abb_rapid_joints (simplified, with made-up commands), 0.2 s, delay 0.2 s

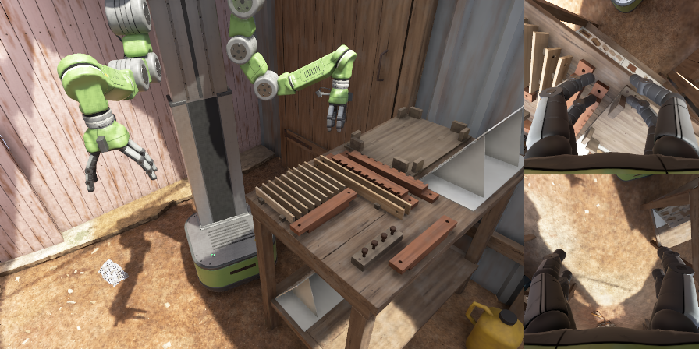R joints 15 6 83 26 115 153 19, 540 -322 266, 0 0 -100, 15 99 0, 126, tips 18 -74 147, 18 74 147, -18 74 147, -18 -74 147. L joints 56 -12 31 98 122 162 14, 311 444 103, 17 -15 -97, -71 67 -23, 49, tips 18 33 146, 18 -32 147, -18 -32 147, -18 32 147. Torso joints 791. Base. Camera 1283 -202 722, -77 25 -59, 36 93 -7
T_ROB_R: MoveAbsJ [15.1,5.5,83.4,25.8,115.4,153.1,19.1], v10, fine, tool0;
T_ROB_R: g_MoveTo 126.1;
T_ROB_R: Set_thumb [18.4,-73.8,146.7];
T_ROB_R: Set_index [18.4,73.7,146.7];
T_ROB_R: Set_middle [-18.4,73.7,146.7];
T_ROB_R: Set_ring [-18.4,-73.7,146.7];
T_ROB_L: MoveAbsJ [56.4,-12.1,30.7,97.7,121.8,162.4,14.3], v10, fine, tool0;
T_ROB_L: g_MoveTo 48.8;
T_ROB_L: Set_thumb [18.4,32.7,146.4];
T_ROB_L: Set_index [18.4,-32.1,146.6];
T_ROB_L: Set_middle [-18.4,-32.1,146.6];
T_ROB_L: Set_ring [-18.4,32.1,146.6];
Set_torso [791.0];
Set_base [0.0,0.0,0.0];

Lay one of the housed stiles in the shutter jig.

T_ROB_R: MoveAbsJ [15.1,5.8,83.2,25.7,115.5,153.0,19.2], v300, fine, tool0;
T_ROB_L: MoveAbsJ [56.3,-12.1,30.7,97.8,121.8,162.4,14.4], v200, fine, tool0;
T_ROB_L: g_MoveTo 49.0;
T_ROB_L: Set_index [18.4,-32.4,146.7];
T_ROB_L: Set_middle [-18.4,-32.4,146.7];
T_ROB_L: Set_ring [-18.4,32.5,146.7];
Set_base [-17.9,94.8,-10.5];
